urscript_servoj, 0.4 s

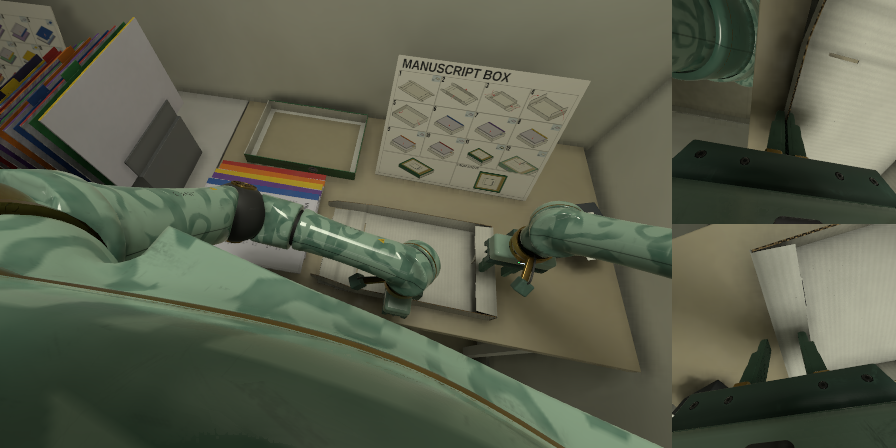R joints 78 34 -123 88 91 -57 66, 420 -221 854, 0 0 -100, -20 98 0, 39. L joints 40 8 -89 89 68 -99 36, 272 -30 826, 0 -2 -100, 98 20 -1, 1. Torso joints 460. Base. Camera 89 25 1477, 41 18 -89, 41 -91 0
servoj([1.3576, 0.5980, -2.1434, 1.5295, 1.5895, -1.0003, 1.1581]) # right
rq_move(165) # right
servoj([0.6924, 0.1320, -1.5616, 1.5460, 1.1866, -1.7234, 0.6282]) # left
rq_move(252) # left
set_torso([0.460])
set_base([0.000, 0.000, 0.0000])

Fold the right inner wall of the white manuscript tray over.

servoj([1.3273, 0.6027, -2.1367, 1.4831, 1.5897, -0.9751, 1.1053]) # right
rq_move(174) # right
servoj([0.6930, 0.1350, -1.5599, 1.5492, 1.1866, -1.7159, 0.6183]) # left
rq_move(255) # left
set_base([0.000, 0.000, -0.0002])
